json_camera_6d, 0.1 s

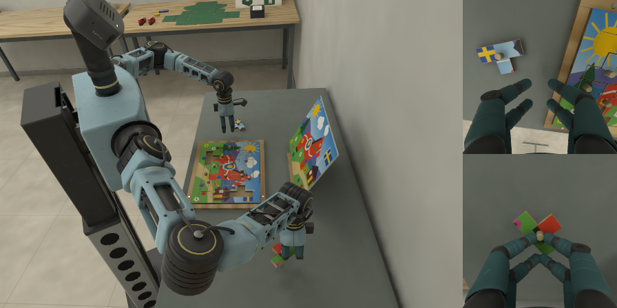R 167 271 854, 9 75 66, 6 -66 75, 6, tips 19 -11 130, 19 12 131, -19 5 129, -19 -6 129. L -16 -118 1330, 7 74 67, 12 66 -75, 24, tips 19 20 131, 19 -20 131, -19 -19 131, -19 19 131. Base. Camera 855, -8 -74 -67
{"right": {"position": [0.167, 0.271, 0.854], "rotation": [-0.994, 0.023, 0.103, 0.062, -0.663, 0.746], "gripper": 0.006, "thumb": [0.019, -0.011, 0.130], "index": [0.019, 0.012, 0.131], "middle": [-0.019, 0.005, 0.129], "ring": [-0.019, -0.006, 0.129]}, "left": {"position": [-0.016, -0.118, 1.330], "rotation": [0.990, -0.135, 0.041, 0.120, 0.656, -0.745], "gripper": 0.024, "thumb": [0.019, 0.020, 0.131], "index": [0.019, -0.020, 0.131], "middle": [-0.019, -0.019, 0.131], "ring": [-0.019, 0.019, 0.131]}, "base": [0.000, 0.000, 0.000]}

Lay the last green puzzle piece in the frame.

{"right": {"position": [0.128, 0.229, 0.907], "rotation": [-0.911, -0.216, 0.352, 0.405, -0.635, 0.658], "gripper": 0.000, "thumb": [0.019, 0.000, 0.126], "index": [0.019, -0.006, 0.123], "middle": [-0.019, -0.004, 0.124], "ring": [-0.019, 0.004, 0.124]}, "left": {"position": [0.003, -0.152, 1.369], "rotation": [0.977, -0.190, 0.095, 0.197, 0.647, -0.736], "gripper": 0.024, "thumb": [0.019, 0.020, 0.131], "index": [0.019, -0.021, 0.131], "middle": [-0.019, -0.019, 0.131], "ring": [-0.019, 0.019, 0.131]}, "base": [0.000, 0.000, 0.000]}
